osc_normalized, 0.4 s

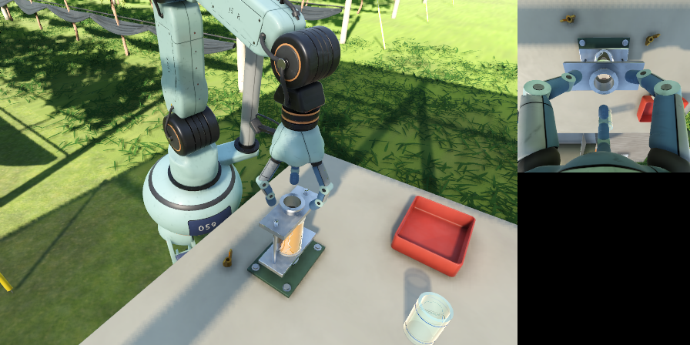R 353 71 202, 0 0 -100, 12 99 0, 72, tips 0 -44 147, 38 22 146, -38 22 146. Camera 705 -198 581, -70 39 -60, 49 87 0

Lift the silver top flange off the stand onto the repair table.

[-0.009, 0.008, -0.139, 0.000, 0.000, 0.000, 0.20, 0.000, 0.040, 0.000, -0.030, -0.016, 0.000, 0.030, -0.015, 0.001]
